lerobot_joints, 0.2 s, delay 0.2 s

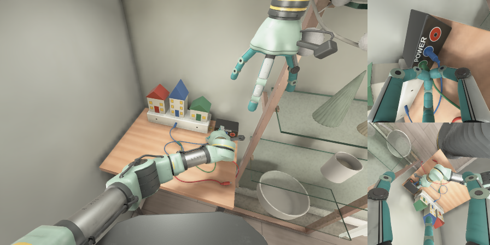R joints 124 39 -93 98 -110 133 103, 445 -206 408, 0 -1 -100, 0 100 -1, 142, tips 0 -82 147, 71 41 147, -71 41 147. L joints 54 -13 -80 64 21 -79 143, 622 -193 37, 80 -17 -57, -53 -64 -55, 1, tips 0 10 133, 4 -3 130, -9 -6 134. Torso joints 371. Base. Head -2 43. Camera 107 -4 611, 73 -3 -68, -4 -100 0
{"right_j1.pos": 123.7, "right_j2.pos": 39.2, "right_j3.pos": -92.6, "right_j4.pos": 97.7, "right_j5.pos": -110.2, "right_j6.pos": 132.7, "right_j7.pos": 102.7, "right_grip.pos": 100, "right_thumb_x.pos": 0.0, "right_thumb_y.pos": -81.8, "right_thumb_z.pos": 146.7, "right_index_x.pos": 70.7, "right_index_y.pos": 40.8, "right_index_z.pos": 146.7, "right_middle_x.pos": -70.7, "right_middle_y.pos": 40.8, "right_middle_z.pos": 146.7, "left_j1.pos": 54.3, "left_j2.pos": -12.8, "left_j3.pos": -79.7, "left_j4.pos": 63.7, "left_j5.pos": 21.3, "left_j6.pos": -78.8, "left_j7.pos": 143.1, "left_grip.pos": 1, "left_thumb_x.pos": 0.0, "left_thumb_y.pos": 9.7, "left_thumb_z.pos": 133.4, "left_index_x.pos": 4.2, "left_index_y.pos": -2.5, "left_index_z.pos": 130.0, "left_middle_x.pos": -8.5, "left_middle_y.pos": -6.2, "left_middle_z.pos": 133.6, "t1.pos": 370.9, "forward.pos": 0.0, "left.pos": 0.0, "turn_left.pos": 0.0, "pan.pos": -2.4, "tilt.pos": 42.7}

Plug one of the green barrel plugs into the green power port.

{"right_j1.pos": 123.5, "right_j2.pos": 39.4, "right_j3.pos": -92.6, "right_j4.pos": 97.3, "right_j5.pos": -110.2, "right_j6.pos": 132.5, "right_j7.pos": 102.4, "right_grip.pos": 100, "right_thumb_x.pos": 0.0, "right_thumb_y.pos": -81.8, "right_thumb_z.pos": 146.7, "right_index_x.pos": 70.7, "right_index_y.pos": 40.8, "right_index_z.pos": 146.8, "right_middle_x.pos": -70.7, "right_middle_y.pos": 40.8, "right_middle_z.pos": 146.8, "left_j1.pos": 55.7, "left_j2.pos": -14.0, "left_j3.pos": -79.8, "left_j4.pos": 59.2, "left_j5.pos": 20.6, "left_j6.pos": -74.8, "left_j7.pos": 141.9, "left_grip.pos": 0, "left_thumb_x.pos": 0.0, "left_thumb_y.pos": -1.7, "left_thumb_z.pos": 125.3, "left_index_x.pos": -4.2, "left_index_y.pos": 3.0, "left_index_z.pos": 122.9, "left_middle_x.pos": 6.9, "left_middle_y.pos": 3.6, "left_middle_z.pos": 120.6, "t1.pos": 370.9, "forward.pos": 0.1, "left.pos": -0.1, "turn_left.pos": 0.0, "pan.pos": -2.4, "tilt.pos": 42.7}
